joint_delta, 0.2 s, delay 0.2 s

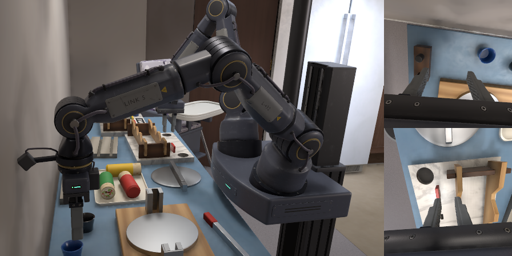R joints 40 8 -6 124 -24 34 -120, 258 -432 131, 1 -1 -100, 100 4 1, 24. L joints 7 50 -3 57 -19 70 0, 613 320 172, 0 0 -100, 5 -100 0, 69. Torso joints 574. Base. Camera 592 1027 590, -27 -92 -29, -96 27 6

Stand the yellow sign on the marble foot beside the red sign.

R353559556448456567731504 L500500500501500500500500 B500500500
